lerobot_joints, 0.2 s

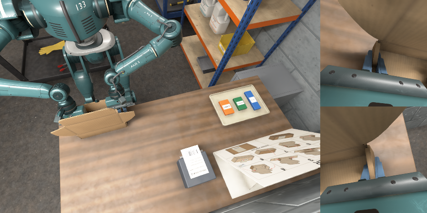R joints 88 32 -106 108 -130 70 -92, 515 -98 869, 53 0 -85, 0 -100 0, 9. L joints 91 34 -108 111 48 -70 90, 515 112 886, 57 1 -82, 1 -100 0, 10. Torso joints 371. Base. Camera 849 170 1623, -43 15 -89, 28 96 2
{"right_j1.pos": 87.7, "right_j2.pos": 31.6, "right_j3.pos": -106.1, "right_j4.pos": 107.5, "right_j5.pos": -130.5, "right_j6.pos": 69.9, "right_j7.pos": -92.4, "right_grip.pos": 8, "left_j1.pos": 91.0, "left_j2.pos": 33.9, "left_j3.pos": -108.4, "left_j4.pos": 111.1, "left_j5.pos": 47.5, "left_j6.pos": -69.7, "left_j7.pos": 90.3, "left_grip.pos": 9, "t1.pos": 371.2, "forward.pos": 0.0, "left.pos": 0.0, "turn_left.pos": 0.0}

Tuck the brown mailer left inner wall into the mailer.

{"right_j1.pos": 86.9, "right_j2.pos": 31.8, "right_j3.pos": -106.8, "right_j4.pos": 107.9, "right_j5.pos": -133.7, "right_j6.pos": 69.3, "right_j7.pos": -91.0, "right_grip.pos": 0, "left_j1.pos": 89.3, "left_j2.pos": 33.4, "left_j3.pos": -109.0, "left_j4.pos": 109.8, "left_j5.pos": 46.1, "left_j6.pos": -68.6, "left_j7.pos": 90.8, "left_grip.pos": 8, "t1.pos": 370.3, "forward.pos": 0.0, "left.pos": -0.1, "turn_left.pos": 0.0}
